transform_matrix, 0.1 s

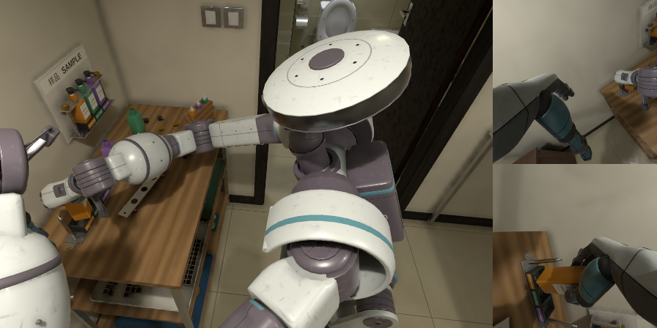R 805 23 1023, 37 -53 -77, 85 52 5, 45, tips 22 23 153, 34 88 155, 8 88 155. L 608 307 1306, 0 0 -100, -100 0 0, 119, tips 22 14 152, 30 -130 154, 6 -130 154. Base. Camera 157 497 1761, 14 -70 -70, -98 -20 1
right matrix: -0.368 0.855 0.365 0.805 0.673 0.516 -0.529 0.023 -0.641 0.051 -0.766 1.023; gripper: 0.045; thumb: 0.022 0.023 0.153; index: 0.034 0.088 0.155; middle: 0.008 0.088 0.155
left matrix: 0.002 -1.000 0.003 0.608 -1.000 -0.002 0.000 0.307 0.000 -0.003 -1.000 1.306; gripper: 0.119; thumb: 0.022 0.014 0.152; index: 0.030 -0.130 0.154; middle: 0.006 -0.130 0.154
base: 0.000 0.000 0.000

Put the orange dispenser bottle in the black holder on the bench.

right matrix: -0.202 0.951 0.233 0.837 0.727 0.305 -0.615 0.016 -0.656 0.045 -0.754 1.014; gripper: 0.030; thumb: 0.023 0.042 0.149; index: 0.034 0.080 0.154; middle: 0.009 0.078 0.152
left matrix: 0.002 -1.000 0.003 0.608 -1.000 -0.002 -0.002 0.307 0.002 -0.003 -1.000 1.307
